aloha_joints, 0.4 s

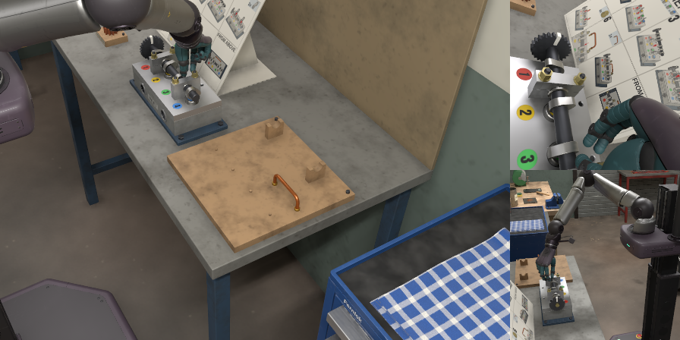R joints 47 69 59 103 -62 21 -15, 543 68 112, -2 0 -100, 63 78 -2, 11, tips 24 38 122, 24 64 125, 7 64 125, -10 40 66, -21 39 59. Torso joints 852. Base. Camera -13 -1066 971, 41 60 -69, 84 -54 3
[0.824, 1.207, 1.027, 1.803, -1.077, 0.364, -0.269, 0.12, 0.024, 0.038, 0.122, 0.024, 0.064, 0.125, 0.007, 0.064, 0.125, -0.010, 0.040, 0.066, -0.021, 0.039, 0.059, 0.852, 0.000, 0.000, 0.000]

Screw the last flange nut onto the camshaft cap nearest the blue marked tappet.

[0.790, 1.562, 1.367, 1.391, -0.876, 1.186, -1.389, 0.26, 0.010, 0.027, 0.124, 0.024, 0.064, 0.126, 0.007, 0.064, 0.125, -0.010, 0.040, 0.065, -0.021, 0.039, 0.059, 0.854, 0.000, -0.001, -0.004]
